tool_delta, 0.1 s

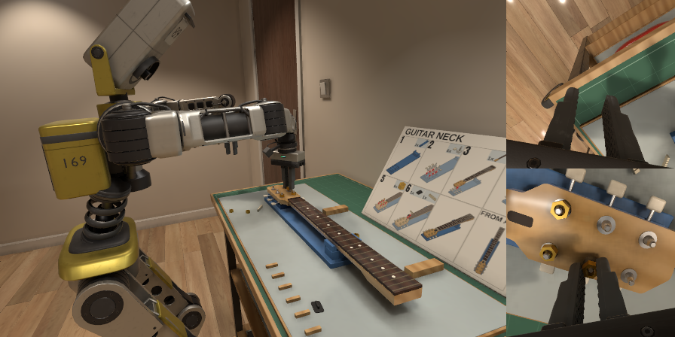R 100 322 955, 0 100 -1, -75 0 66, 13. L -109 238 1205, 0 100 1, 88 0 -48, 25. Base. Camera 402, -2 26 97, 100 8 0

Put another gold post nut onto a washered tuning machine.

R500500504500500500487 L500500500 B500500500
